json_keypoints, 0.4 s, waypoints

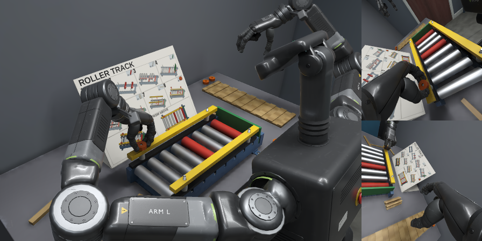R 463 -356 271, 11 13 -99, 68 71 17, 82, tips 15 0 125, 23 95 125, 6 99 125, -10 40 66, -21 39 59. L 474 178 126, 0 1 -100, -2 100 1, 24, tips 17 -26 124, 24 -64 125, 5 -65 125, -10 -43 56, -22 -42 51. Base. Camera -89 614 693, 57 -60 -56, -72 -70 2
{"right": {"points": [449.0, -371.6, 389.4, 427.8, -392.7, 262.5, 497.6, -320.2, 279.9], "thumb": [15.0, -0.2, 124.5], "index": [23.4, 94.6, 125.4], "middle": [6.3, 99.3, 125.3], "ring": [-9.8, 40.3, 65.9], "little": [-21.3, 39.1, 59.3]}, "left": {"points": [474.5, 177.7, 245.7, 473.6, 200.4, 125.8, 474.4, 156.5, 125.5], "thumb": [17.3, -25.7, 124.1], "index": [23.9, -64.3, 125.3], "middle": [5.2, -64.9, 124.9], "ring": [-10.4, -43.0, 56.0], "little": [-22.0, -42.0, 50.6]}, "base": [0.0, 0.0, 0.000]}

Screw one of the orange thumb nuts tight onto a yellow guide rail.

{"right": {"points": [513.7, -398.8, 342.2, 501.6, -404.2, 218.4, 558.4, -372.5, 229.0], "thumb": [15.0, 18.6, 124.2], "index": [23.4, 75.2, 125.3], "middle": [6.3, 79.6, 125.3], "little": [-21.1, 39.0, 59.4]}, "left": {"points": [461.0, 203.9, 290.7, 459.0, 228.5, 170.3, 464.1, 176.1, 171.1], "thumb": [15.7, -20.9, 124.1], "index": [23.4, -70.3, 125.5], "middle": [6.0, -71.0, 125.0], "ring": [-10.4, -42.0, 57.0], "little": [-21.4, -41.3, 51.1]}}
